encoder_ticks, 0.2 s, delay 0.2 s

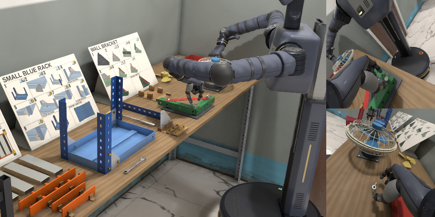R joints 60 101 -86 86 143 -68 -80, 319 -527 849, -18 20 -96, 66 75 3, 31, tips 15 15 125, 15 78 125, 7 44 74, -10 40 66, -22 39 59. L joints 86 33 -96 83 132 -88 -100, 449 102 884, -12 -7 -99, 83 54 -14, 16, tips 15 -25 124, 15 -68 125, 6 -44 74, -10 -40 66, -22 -39 60. Torso joints 635. Base. Camera 464 2002 1638, 6 -92 -39, -99 -9 5
2728,3201,1071,3027,3679,1276,1139,31,15,15,125,15,78,125,7,44,74,-10,40,66,-22,39,59,3022,2418,958,2993,3548,1044,910,16,15,-25,124,15,-68,125,6,-44,74,-10,-40,66,-22,-39,60,635,0,0,2048

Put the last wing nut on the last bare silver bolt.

2715,3189,1040,3029,3696,1313,1110,31,15,15,125,15,78,125,7,44,74,-10,40,65,-21,39,58,3021,2418,958,2993,3548,1044,910,16,15,-25,125,16,-68,125,6,-44,75,-10,-40,66,-21,-39,60,635,0,0,2048
